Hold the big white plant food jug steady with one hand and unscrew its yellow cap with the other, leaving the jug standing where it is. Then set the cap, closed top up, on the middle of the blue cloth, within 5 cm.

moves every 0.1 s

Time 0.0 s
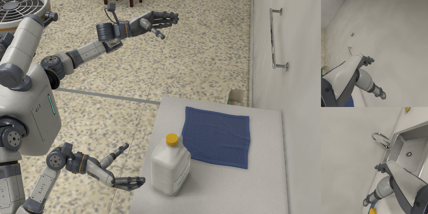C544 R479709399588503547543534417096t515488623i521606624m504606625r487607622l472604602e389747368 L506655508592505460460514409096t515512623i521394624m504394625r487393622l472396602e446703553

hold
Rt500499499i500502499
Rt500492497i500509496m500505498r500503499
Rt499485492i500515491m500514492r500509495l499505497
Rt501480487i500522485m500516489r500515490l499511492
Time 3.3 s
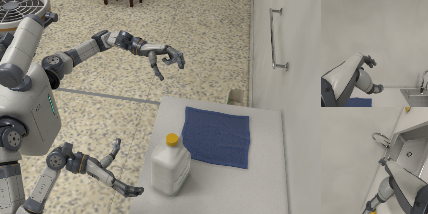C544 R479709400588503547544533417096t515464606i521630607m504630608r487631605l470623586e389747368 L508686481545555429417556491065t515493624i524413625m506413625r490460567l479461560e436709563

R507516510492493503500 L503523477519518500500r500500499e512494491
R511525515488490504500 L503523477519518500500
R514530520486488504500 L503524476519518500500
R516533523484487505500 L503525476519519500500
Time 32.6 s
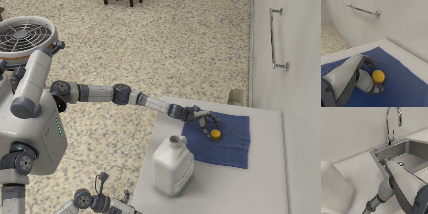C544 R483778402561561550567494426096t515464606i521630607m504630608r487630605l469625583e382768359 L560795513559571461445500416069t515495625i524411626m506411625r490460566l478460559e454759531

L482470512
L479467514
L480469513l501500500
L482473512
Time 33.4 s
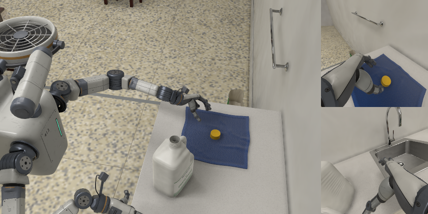C544 R483778402561561550567494426096t515464606i521630607m504630608r487630605l469625583e382768359 L549777520559571461445500416069t515495625i524411626m506411625r490460566l479461559e446753550

hold
L500500500
hold
hold
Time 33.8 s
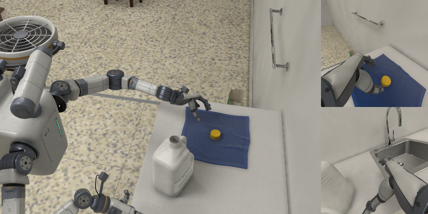C544 R483778402561561550567494426096t515464606i521630607m504630608r487630605l469625583e382768359 L549777520559571461445500416069t515495625i524411626m506411625r490460566l479461559e446753550

hold
hold
hold
hold
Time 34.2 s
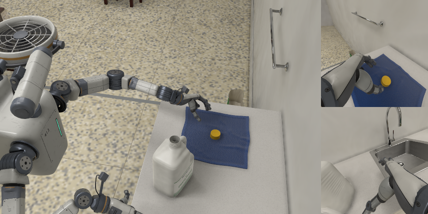C544 R483778402561561550567494426096t515464606i521630607m504630608r487630605l469625583e382768359 L549777520559571461445500416069t515495625i524411626m506411625r490460566l479461559e446753550

done
